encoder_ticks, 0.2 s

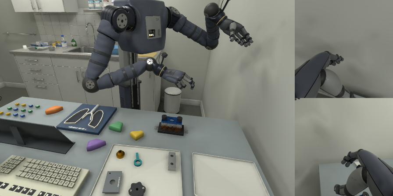R joints -8 31 -45 138 -26 -55 74, 384 -40 200, 39 48 -79, 91 -10 39, 57, tips 15 11 124, 24 83 125, 6 83 125, -10 40 66, -21 40 59. L joints 51 38 -36 134 24 -113 125, 531 183 420, 60 -45 -66, -50 -86 13, 96, tips 15 12 123, 21 -106 124, 4 -106 125, -13 -107 122, -28 -104 102. Torso joints 855. Base. Camera 758 -741 535, -60 65 -46, 73 68 0
1957,2399,1534,3614,1757,1425,2892,57,15,11,124,24,83,125,6,83,125,-10,40,66,-21,40,59,2627,2479,1636,3571,2324,763,3476,96,15,12,123,21,-106,124,4,-106,125,-13,-107,122,-28,-104,102,855,0,0,2048

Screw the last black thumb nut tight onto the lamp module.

done
